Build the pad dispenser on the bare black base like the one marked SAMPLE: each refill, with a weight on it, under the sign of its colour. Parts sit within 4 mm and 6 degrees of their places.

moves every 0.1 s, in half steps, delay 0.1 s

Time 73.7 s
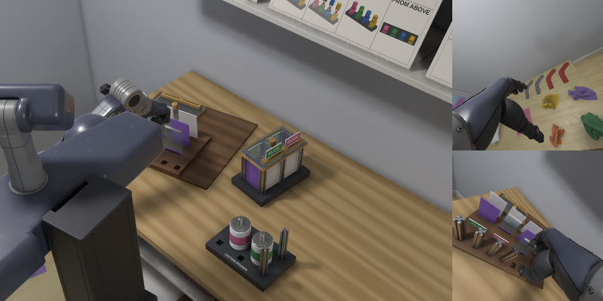C541 R450785598501600499550500586023t515521624i515573626m506544574r490540566l478539559e386769531 L312739519500600500585500447096t515512623i521394624m504394625r487393622l472396602e380742476

R485506513502496500500
R495504505
hold
hold
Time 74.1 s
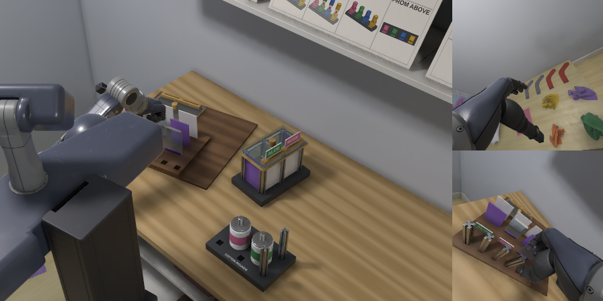C541 R447786601501600500548500588023t515521624i515573626m506544574r490540566l478539559e386769530 L312739519500600500585500447096t515512623i521394624m504394625r487393622l472396602e380742476

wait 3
R501498496
hold
hold
R501508496t500504500i500494499
R501520496t500505500
R501528496i500494500
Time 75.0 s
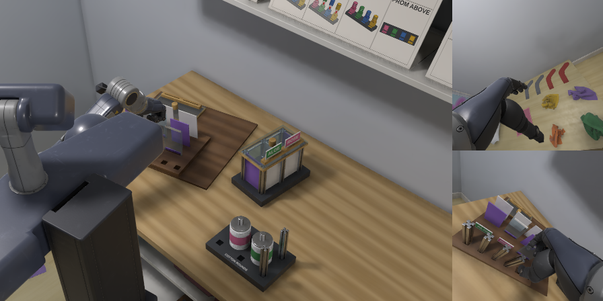C541 R447787601501600500548500588021t515521624i515572626m506544574r490540566l478539559e386770530 L312739519500600500585500447096t515512623i521394624m504394625r487393622l472396602e380742476

R500530498t500504500i500496500
R500520498t500504500i500496500
R500508498t500504500i500495500
Rt500504500i500496500
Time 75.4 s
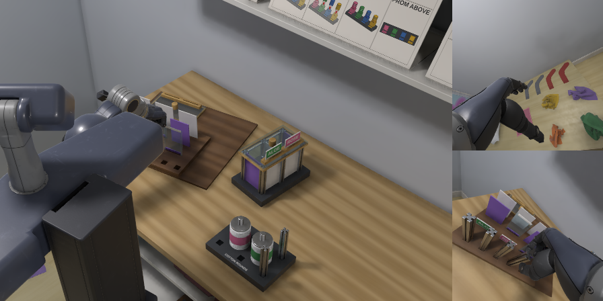C541 R447792601501600500548500588013t515527624i515565625m506544574r490540566l478539559e387773527 L312739519500600500585500447096t515512623i521394624m504394625r487393622l472396602e380742476

R501500496t500504500i500495500
Rt500504500i500495500
Rt500504500i501495500
Rt500501500i500498500
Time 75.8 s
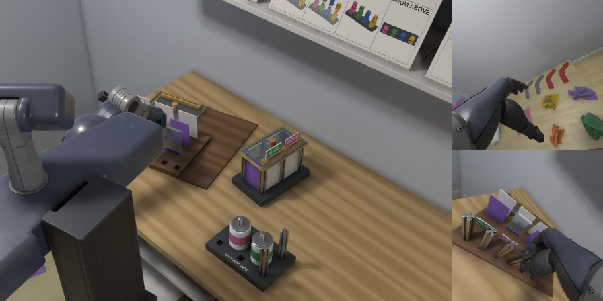C541 R447793601501600500548500588006t515531624i515560626m506544574r490540566l478539559e387773527 L312739519500600500585500447096t515512623i521394624m504394625r487393622l472396602e380742476

Rt501506498i501494498m500500499r500501499
Rt501510497i502490496m500500497r500500497l501501498
Rt501513496i502488495l501501497
R500496498m500500497r500500497
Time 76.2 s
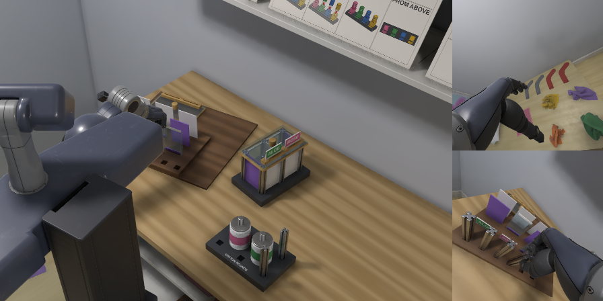C541 R447793601501600500548500588004t515532624i516558625m506544573r490540565l479539559e387773527 L312739519500600500585500447096t515512623i521394624m504394625r487393622l472396602e380742476

R500482498t501513496i502488496m500500497r500500497l501500498
R501462496500502500500m500500497r500500497l500500498
R506442491500506500500m500500497r500500497l500500498
R510430486500510502500
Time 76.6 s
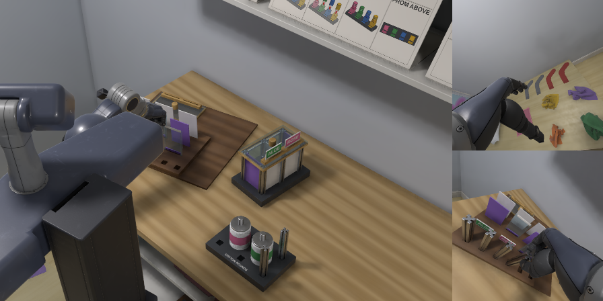C541 R447789601501600500548500588003t515533624i516558625m506544569r491540561l479539555e387771528 L312739519500600500585500447096t515512623i521394624m504394625r487393622l472396602e380742476

R519438466500516500500m500500497r500501497l500501498e488468522
R531456442500522500500e488482505
R541478415502532500500e494500490
R550494399500540500500m500500497r499501499l500501498
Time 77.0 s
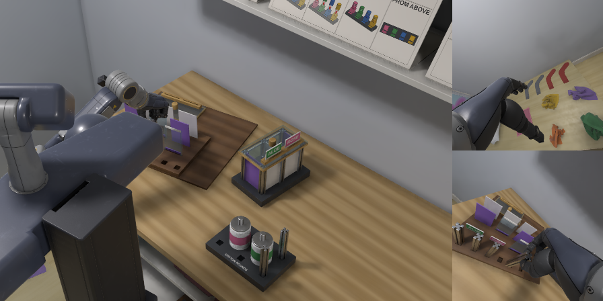C541 R451777594500600500558500581003t515533624i517558625m506544566r491541558l479540553e385765533 L312739519500600500585500447096t515512623i521394624m504394625r487393622l472396602e380742476

R551504393500544500500
R551508393500548500500
R552512391498550500500t502513497m500501499r500501499l500501499
R552514391498552500500
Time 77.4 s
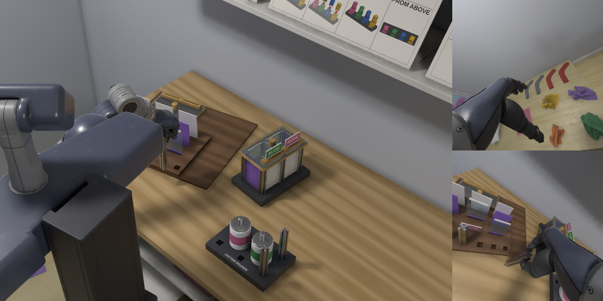C541 R462777572500600501581499558003t515533624i517558625m507544563r490541557l478541551e385770528 L312739518500600500585500447096t515512623i521394624m504394625r487393622l472396602e380742476

R552512391500554500500e506510493
R554512392500556502500e509504506
R555510392498558501500e518506519
R557510395498556500500e528504528
